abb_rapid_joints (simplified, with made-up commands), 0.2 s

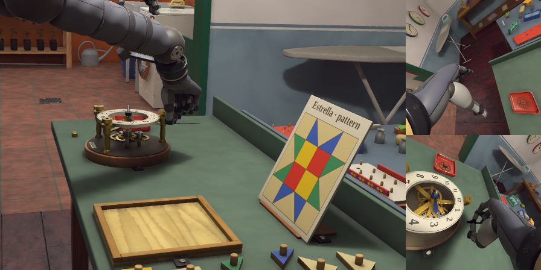R joints 83 75 -102 92 109 -38 -35, 532 -396 885, 1 0 -100, 77 63 1, 2, tips 18 35 106, 19 60 107, 7 45 63, -10 43 56, -22 42 50. L joints 84 6 -61 77 43 -98 57, 631 -25 1109, 0 0 -100, -100 0 0, 96, tips 15 12 123, 21 -106 124, 4 -106 125, -13 -107 122, -28 -104 102. Torso joints 693. Base. Camera -137 -1465 1230, 55 79 -28, 83 -56 5
T_ROB_R: MoveAbsJ [83.4,75.3,-102.0,91.6,109.1,-38.4,-35.5], v10, fine, tool0;
T_ROB_R: g_MoveTo 2.3;
T_ROB_R: Set_thumb [17.8,35.0,105.9];
T_ROB_R: Set_index [18.6,59.7,107.4];
T_ROB_R: Set_middle [6.7,44.8,62.8];
T_ROB_R: Set_ring [-10.2,42.9,56.0];
T_ROB_R: Set_little [-21.9,41.6,50.4];
T_ROB_L: MoveAbsJ [84.3,5.7,-60.7,77.3,43.0,-98.4,56.5], v10, fine, tool0;
T_ROB_L: g_MoveTo 96.0;
T_ROB_L: Set_thumb [15.1,12.0,123.1];
T_ROB_L: Set_index [21.1,-105.7,124.2];
T_ROB_L: Set_middle [4.0,-106.2,125.3];
T_ROB_L: Set_ring [-12.5,-106.9,121.5];
T_ROB_L: Set_little [-28.1,-104.4,102.2];
Set_torso [693.0];
Set_base [0.0,0.0,0.0];

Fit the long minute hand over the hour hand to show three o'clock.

T_ROB_R: MoveAbsJ [86.3,78.9,-100.4,101.2,105.4,-42.0,-31.3], v300, fine, tool0;
T_ROB_R: g_MoveTo 0.2;
T_ROB_R: Set_thumb [18.7,44.9,100.8];
T_ROB_R: Set_index [20.3,49.8,102.1];
T_ROB_R: Set_middle [6.7,44.6,63.4];
T_ROB_R: Set_ring [-10.8,42.5,55.6];
T_ROB_R: Set_little [-21.5,41.6,50.3];
